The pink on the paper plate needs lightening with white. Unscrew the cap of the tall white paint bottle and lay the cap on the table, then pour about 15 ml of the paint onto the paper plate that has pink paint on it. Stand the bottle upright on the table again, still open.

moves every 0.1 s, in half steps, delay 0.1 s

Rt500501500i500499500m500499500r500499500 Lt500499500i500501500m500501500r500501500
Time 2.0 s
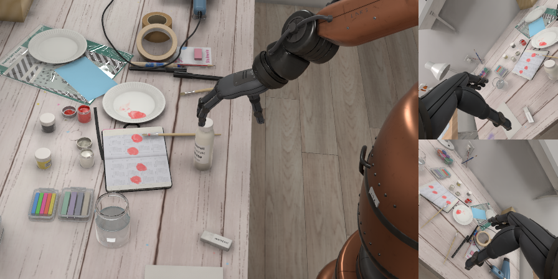C543 R530697577501600500400501505081t513490603i518589604m503590605r489590602e619610570 L523700475500600500600500495081t513510603i518411604m503411605r489410602e604610444

R499510494496500500500t500505501i500495501m500495500r500495500 L499502506500506500500t500489501i500512501m500512500r500512500
R494528485488500501500t500504501i500494501 L498508514500512500500i500514501
R489548476478500501500t500505501m500495500r500495500 L497516524500522500500t500493501i500506501m500512500r500512500
R486566468470498500500t500507501i500497501m500499500 L494522532500532500500t500495500i500504500m500505500r500505500
R485574462466498500500t500516502i500493501m500497500 L493524537500536500500t500494501m500501500r500503500
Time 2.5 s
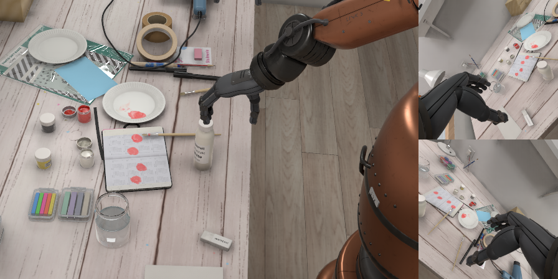C543 R528705572501599488400501505076t513495604i518583605m503584605r490584602e616613573 L522703479500600499598500482065t513500605i518422606m503423605r489423602e602611444

R483572460464498502500t500505501i500497500m500498500 L495526540500536500500t501480500i500512500m500503500
R483568462462498501500t500496499i500502499m500499500 L495526540502536500500t500494500i500501500
R484564464462498501500 L495524540502538500500t501481498i500509500m500508499
R484560464464500502500 L495524538500538500500t499509499i500495499m500499500
R484556466464500502500i500501500 L493526537500536500500m500498500
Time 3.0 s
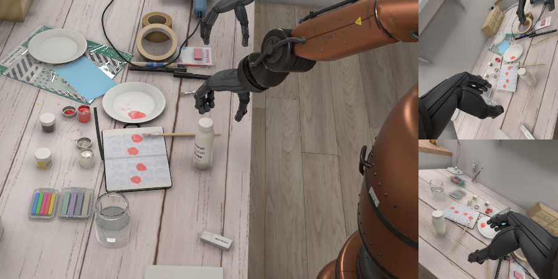C543 R524724561501589455400502502072t513498605i518582605m503583605r490583602e607632594 L520710490500600500586500449041t513484605i518431606m503429605r490425602e592617440

R484552470464498502500 L495526540500536500500
R485550472462498501500 L495526540502538500500i500498500
R485548474464500502500 L493524537502538500500
R485546476464500502500 L494524535500538500500
R485544478464498502500 L495524538500536502500
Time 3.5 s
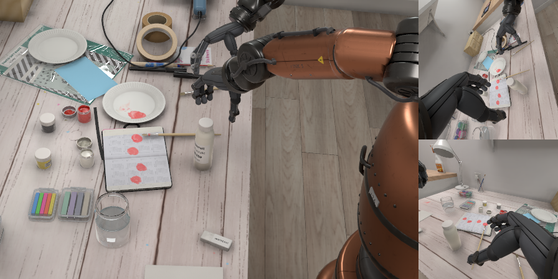C543 R519737552501569427400502500074t513496604i518583605m503583605r490583602e604662609 L519717501500600500563500422058t512496604i518425605m503426605r490425602e580632432

R486542482464498502500 L495526540502536502500
R488538480462498501500 L495526540502538500500
R491536477464498502500 L493526537500538500500
R494542467464500500500 L493526537500536500500
R495550457464500500500 L495526540500536500500
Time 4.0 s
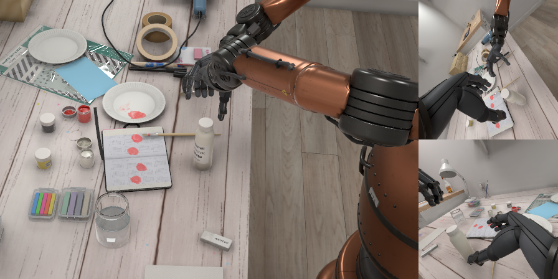C543 R516747545502539408400501498074t513496604i518583605m503583605r490583602e603691610 L517725512500600500532500405058t512496604i518425605m503426605r490425602e569651431

R497550457470498500500 L496522534500532500500
R498538464478498501500 L497516526500524500500
R501522476486500500500 L498510514500514500500
R503508490 L501502506500506502500
R502500498
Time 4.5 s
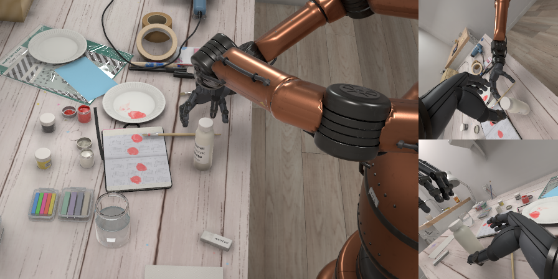C543 R515756536503518402400500497074t513496604i518583605m503583605r490583602e601712603 L516730519500600500509500400058t512496604i518425605m503426605r490425602e563665437

L500500500500500500500
L500500498
Rt500501500i500499500m500499500r500499500
R500502486t500506500i500495500m500495500r500495500
R498504466i500495500 L500500500500502500500
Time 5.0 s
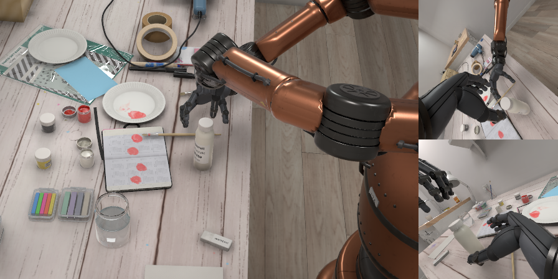C543 R515756536503518402400500497073t513497604i518582605m503582605r490583602e601712603 L516729519500600500509500400058t512496604i518425605m503426605r490425602e563665437

R497506443t500506500i500495500m500495500r500495500 L498502500500506500500
R497508429t500506500i500495500m500495500r500495500 L498504500500508500500
R499508425t500506500i500495500m500495500r500495500 L500506500500510500500
R503506430t500505500i500495500m500495500r500495500 L500506500500512500500
R503504442t500505500i500495500m500495500r500495500 L500506500500514500500
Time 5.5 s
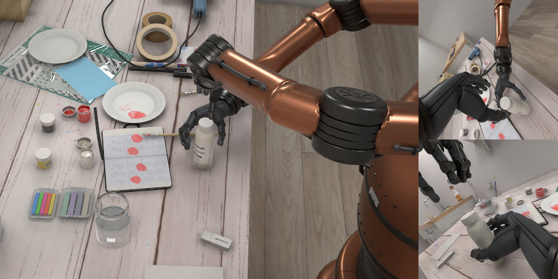C543 R515758518503518402400500497055t513506604i518574605m503574605r490575602e599717598 L516731519500600500502500400058t512496604i518425605m503426605r490425602e562667438

R501502460t500505500i500495500m500495500r500495500 L500506500500514500500
R501502476i500495500m500495500r500495500 L500506500500514500500
Rt500504500i500495500m500495500r500495500 L498506500500516500500
Rt500504500i500495500m500495500r500495500 L498506500500516500500
Rt500504500i500495500m500495500r500495500 L500508500500514500500
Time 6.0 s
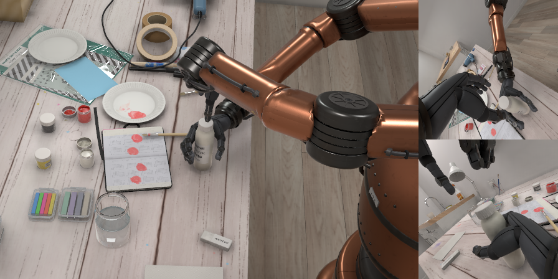C543 R515759510503518402400500497042t513512604i518566605m504567605r490567602e597721594 L515732519500600500488500401058t512496604i518425605m503426605r490425602e561671440

Rt500504500i500495500m500495500r500495500 L498508498500514500500
R500498500t500504500i500495500m500495500r500495500 L498508498500516500500
Rt500504500i500495500m500495500r500495500 L500508500500516500500
Rt500504500i500495500m500495500r500495500 L500506502500514500500
Rt500504500i500495500m500495500r500495500 L500506500500514502500
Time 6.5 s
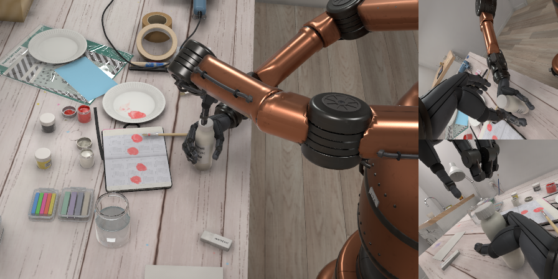C543 R515759511503518402400500497028t513518604i518559605m504559605r490560602e597721594 L515735518501600500474500404058t512496604i518425605m503426605r490425602e560676444

Rt500504500i500495500m500495500r500495500 L498506498500516502500
Rt500504500i500495500m500495500r500495500 L498508500500516500500
Rt500504500i500495500m500495500r500495500 L500508500500514500500
Rt500504500i500495500m500495500r500495500 L500506500500514500500
Rt500504500i500494500m500495500r500495500 L498508498500516500500
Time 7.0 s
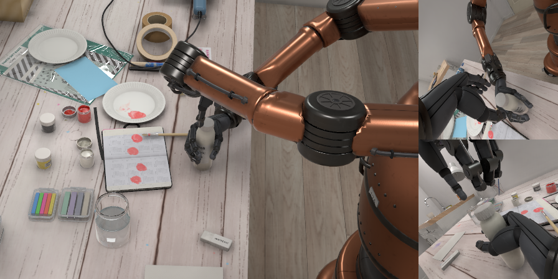C543 R515759511503518402400500497016t513523605i518551606m504552605r490552602e597721594 L515737518500600500460500408058t512496604i518425605m503426605r490425602e559679448

Rt500499500i500499500m500495500r500495500 L498508500500516500500
Rt500499500m500495500r500495500 L500506500500514500500
Ri500501499m500495500r500495500 L500504500500512500500
Rt501510498i500493498m500498499r500495500 L500504500500510500500
Rt502526490i499484494m500495496 L500504500498506500500
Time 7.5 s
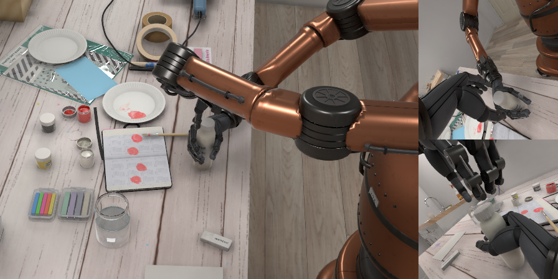C543 R515759511503518402400500497012t513523605i518550605m504544606r490545603e597721594 L514739518500600500448500415058t512496604i518425605m503426605r490425602e559682455

Rt505537481i499477490m500492494r501494497 L498502500498504500500
R500502500t504534480i499479489m501491495r501491496 L500500500500504500500
R500508500t504528484m501495497r501491495
R500510500t503524488r501494497
hold
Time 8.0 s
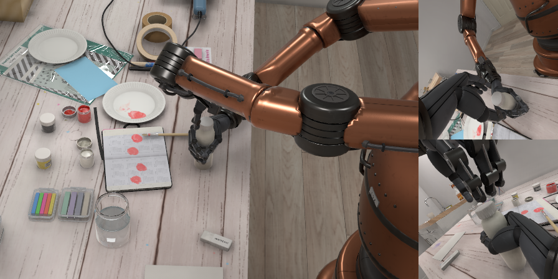C543 R515759510503518402400500497000t515536600i517543603m505537601r489539600e597721594 L514739518500600500445500417058t512496604i518425605m503426605r490425602e559682457

Rt502525487
hold
Lt501498500i500502500m500501500r500501500
L498508502t501487500i500512500m500512500r500512500
L500518502i500512500
L500526502t500488500i500512500m500512500r500512500
L500528502t500495500i500503500m500501500
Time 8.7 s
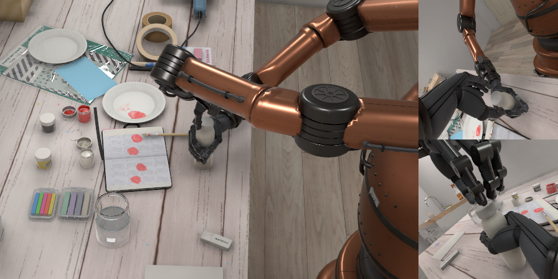C543 R515759510503518402400499497000t515535600i517543603m505537600r490539600e597721593 L514741519500600500445500417040t513487604i518434605m503434605r490433602e559683458

Rt501525487 L500520502t501484497i500508499m500504499r500505500
Lt501485496i500508498
Lt501484496i500511498m500507499r500505500
Lt501486496i499512497m500507498r500505500
Lt501485496i499512497m500508498
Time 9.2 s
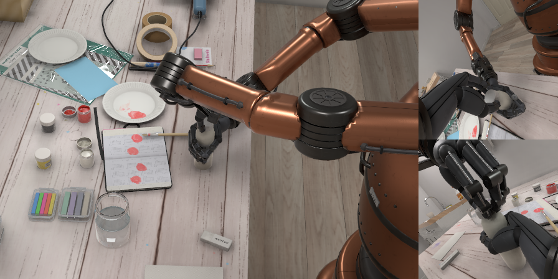C543 R515759510503519402400499497000t514536600i517543603m505537600r490539600e597721594 L514745519500600500445500416024t513476603i518440605m503439605r490441602e559686459

Lt501483495i499513497r500503500
Lt501482494m501508498
Rt500524487 Lt501480493i499514496m501509498
Lt501484495i499512497m501507498r500501500
Lt500489497i499509498m500506499
Lt500493498i499507499m500505499
L498500502t500496499i500503499m500502499
Lt500499500i500501500m501500500r500499500
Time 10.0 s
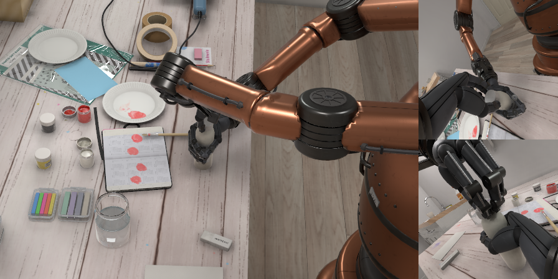C543 R515759510503519402400500497000t514536600i517543603m505537600r490539600e597721593 L514745519500600500445500417024t513477604i518441605m503440605r490447602e559686459

Rt500523488r501495497 L498500502t500501500i500498500m500498500r500497500
Lt500502500i500497500m500497500r500496500
hold
R502508500r500497498 L500502502
Lm500501500
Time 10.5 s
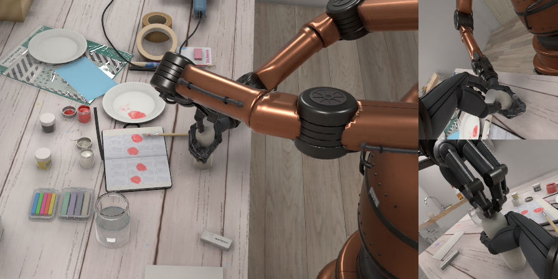C543 R515759511503519402400500497000t514535600i517543603m505537600r490538599e597721594 L514745519500600500445500416030t514480604i518438605m503437605r490443602e559686459

Lt500502500i500501500r500494500
Lt499501500r500497500
Lt499497501i500505500m500505500r500505500
Lm500505500r500505500
Lt500496500i500505500m500505500r500506500
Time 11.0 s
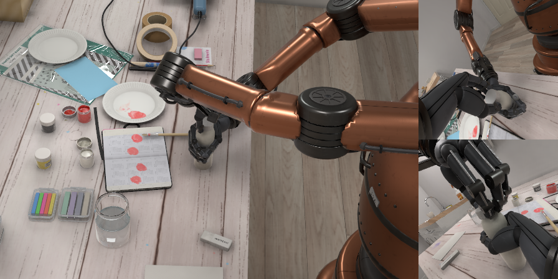C543 R515759510503518402400499497000t514536600i517543603m505537600r490538599e597721594 L514745519500600500445500416028t513480605i518440605m503440605r489443602e559686459

Lt501491498i499505499m500502499r500502500
Rt499523489i499482490r501497499 Lt502475491i499514496m500507497
Lt504463481i499522492m500511495
Lt504464482
L498498500t502473489i499517494m501509497
R502508500498500500500i498484491 L498498500t502471487i498520493m501511496
L498498500t502473488i498519494m501511496
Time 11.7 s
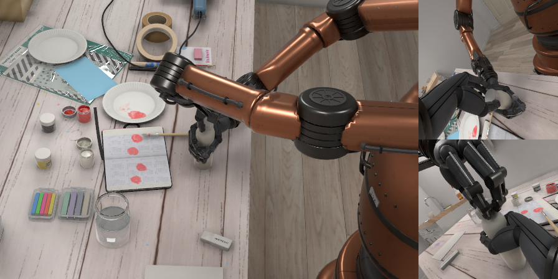C543 R515759511503518402400500497000t513535600i518542602m505537600r490539599e597721594 L514745519500600500445500416022t514476604i519441605m502440605r490446602e559686459

L496498498t503469485i499521493m501512496
Lt502471486i499520493m501511496
L496500498t502469485i499522492m501512496
Lt503467483i498524491m501514495
R502508500 L496498498t503466481i498525490
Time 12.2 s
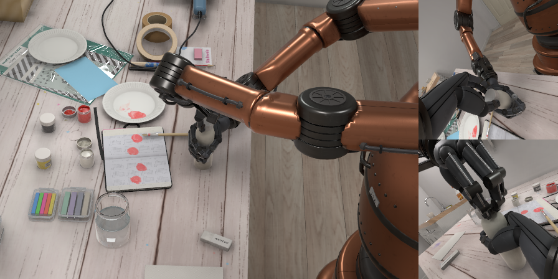C543 R515759511503518402400500497000t513535600i518542602m505537600r490539599e597721593 L514745519501600500445500417022t513475604i519440605m503440605r490446602e559686459

hold
Lm501515494
hold
hold
L496498498500478502500e497500461
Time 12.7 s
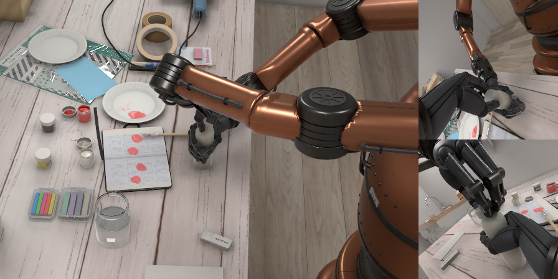C543 R515759511503518402400500497000t513535600i518542602m505537600r490539599e597721593 L514745519501600500445500417022t513475603i515440605m502440605r490446602e559686459

L496498498500444502500
L496496498500422500500
L498496498500412500500
L498498500500404500500
Rt499522489i498484492r501496498 L498498500500412500500t514465482i501523492m501516494e513390492
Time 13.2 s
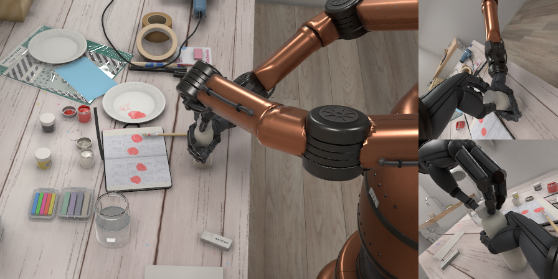C543 R514759511505518402400500495000t513536600i518543602m505537600r490538599e596720593 L515746519501600500510499400021t500475602i516444604m503439605r489445603e561675439

L494498497500430502500t519465482i500519493r500506498
L495498495500440502500t523464482i499516494
Ri498482490r500497499 L497500496500442500500t526464482i497513495m500516494
L497500496498442500500t528464481i498513495
L495500493496442500500t530464480
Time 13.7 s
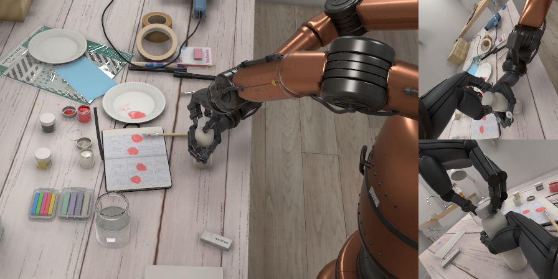C543 R515759510505518402400500494000t513536600i518542602m505537600r490538599e596720593 L516746520501600501561500421017t496474601i519450603m505439605r488445602e566647457

Ri498483491 L493500491498444500500t529463480i498511496m498517494r501508497
L493500489498442500500
L495502489496436500500
L497506492494416499500
L499506496496406500500t516464479i498522491m501517494r500499500
